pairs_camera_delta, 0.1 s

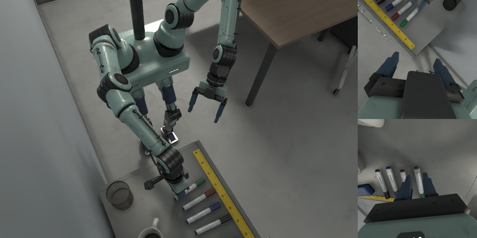R -2 264 952, 11 64 76, -55 -60 58, 30. L 92 -20 975, -27 86 43, -91 -38 18, 94. Camera 1001, 2 -51 -86

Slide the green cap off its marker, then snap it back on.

R: position x=+2 y=+16 z=+18 rotation rx=-0.1 ry=+0.1 rz=+0.2 | L: position x=+0 y=+0 z=+0
